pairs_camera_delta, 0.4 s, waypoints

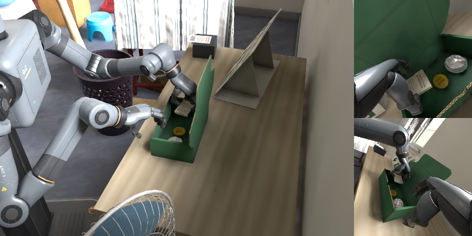R -95 30 1159, 30 59 75, 77 -61 17, 61, tips 17 8 124, 27 85 125, 6 85 125, -16 85 121. L 35 -41 1351, 2 76 65, -90 -27 33, 31, tips 18 -14 111, 27 -78 111, 6 -45 63, -14 -43 56. Base. Camera 926, -2 -76 -64

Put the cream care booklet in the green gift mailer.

R: position x=+0 y=+0 z=+0 grip=+1 thumb thumb_x=-1 thumb_y=+0 thumb_z=+0 index index_x=+0 index_y=+1 index_z=+0 middle middle_x=+0 middle_y=+0 middle_z=+0 ring ring_x=+0 ring_y=-1 ring_z=+0 | L: position x=+1 y=+44 z=+38 grip=-15 thumb thumb_x=+1 thumb_y=-14 thumb_z=-3 index index_x=-1 index_y=+12 index_z=-3 middle middle_x=+0 middle_y=+0 middle_z=+0 ring ring_x=+0 ring_y=+0 ring_z=+0 | base forward=+0 left=+0 turn_left=+0.0
